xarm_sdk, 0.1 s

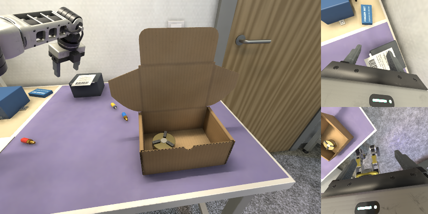R 355 -194 272, 0 0 -100, 0 -100 0, 110. L 560 580 131, 7 52 -85, 99 -14 0, 74. Base. Head 18 34. Camera 124 28 347, 78 26 -56, 31 -95 0
right.set_servo_cartesian([354.6, -193.9, 271.6, -180.0, 0.0, 0.0])
right.set_gripper_position(850)
left.set_servo_cartesian([560.3, 580.2, 130.7, 180.0, -31.5, 82.2])
left.set_gripper_position(569)
base.move(0.0, 0.0, 0.0)
head.move(18.3, 34.4)

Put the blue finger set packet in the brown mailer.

right.set_servo_cartesian([354.1, -193.8, 271.8, -180.0, 0.0, 0.0])
left.set_servo_cartesian([560.2, 580.1, 130.9, 180.0, -31.5, 82.2])
base.move(48.7, 1.6, 2.9)
head.move(18.2, 34.4)
